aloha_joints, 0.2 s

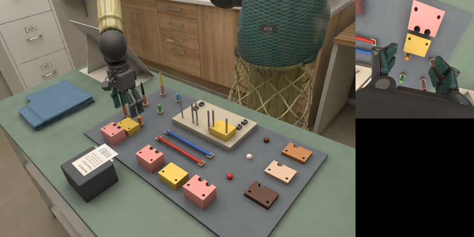R joints 136 40 21 106 -60 -52 -128, 716 -358 99, 0 0 -100, -32 -95 0, 86. Torso joints 648. Base. Camera 1342 215 618, -70 -42 -58, -45 89 -10
[2.373, 0.704, 0.361, 1.849, -1.040, -0.907, -2.234, 0.77, 0.648, 0.000, 0.000, 0.000]

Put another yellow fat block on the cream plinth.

[2.353, 0.696, 0.355, 1.846, -1.050, -0.888, -2.226, 0.77, 0.647, 0.000, 0.000, 0.000]
